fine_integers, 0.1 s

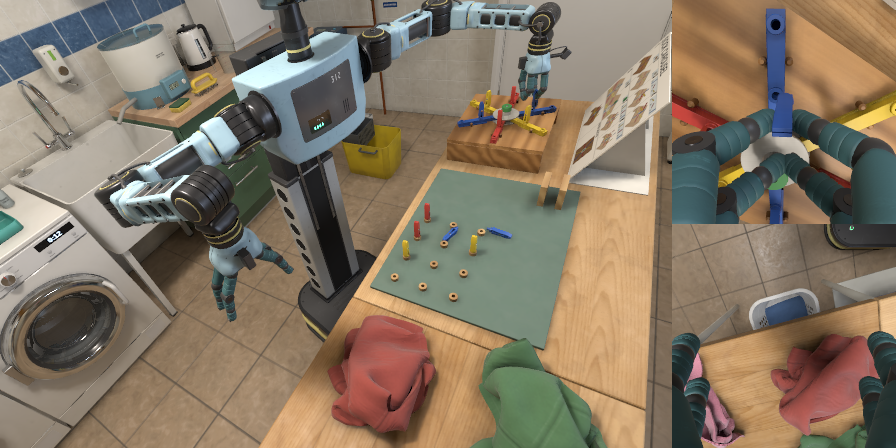R 361 -440 258, 0 0 -100, 0 100 0, 112, tips 19 -66 131, 19 66 131, -19 66 131, -19 -66 131. L 373 594 160, -2 1 -100, 71 -70 -2, 5, tips 19 10 129, 19 -11 130, -19 -4 130, -19 5 130. Base. Camera 840 -543 776, -62 40 -68, 68 71 -19
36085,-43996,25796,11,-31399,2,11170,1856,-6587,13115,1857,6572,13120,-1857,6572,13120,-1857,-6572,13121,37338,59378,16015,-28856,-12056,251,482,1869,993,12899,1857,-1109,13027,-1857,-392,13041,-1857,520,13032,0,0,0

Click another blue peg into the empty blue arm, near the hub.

36072,-44002,25798,10,-31403,-3,11170,1856,-6583,13117,1857,6567,13123,-1857,6567,13123,-1857,-6567,13123,36772,59915,15852,-28688,-11984,671,0,1867,-1460,11450,1857,2885,9831,-1857,3506,9655,-1857,-3379,9760,-1,3,2
